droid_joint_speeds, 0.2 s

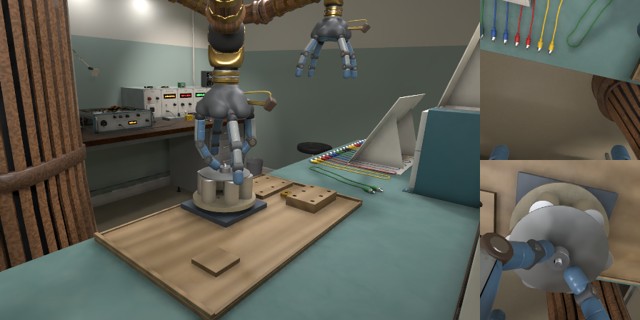R joints 37 86 -127 124 63 -63 -106, 472 -122 126, 0 1 -100, -94 -34 0, 23, tips 0 -22 178, 115 0 177, 0 20 179, -117 0 177. L joints 45 72 -74 83 69 -103 145, 778 326 337, 0 0 -100, 37 -93 0, 195, tips 0 110 179, 110 0 179, 0 -110 179, -110 0 179. Torso joints 566. Camera 548 -838 330, -5 96 -26, 100 6 3

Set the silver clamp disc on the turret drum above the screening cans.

[-0.01, 0.13, 0.13, 0.05, 0.19, -0.03, -0.12, 0.86, 0.000, -0.016, 0.000, 0.022, 0.000, -0.014, 0.000, 0.022, 0.001, -0.025, 0.000, -0.013, 0.00, 0.00, 0.00, 0.00, 0.00, 0.00, 0.00, 0.00, 0.000, 0.000, 0.000, 0.000, 0.000, 0.000, 0.000, 0.000, 0.000, 0.000, 0.000, 0.000, 0.000]
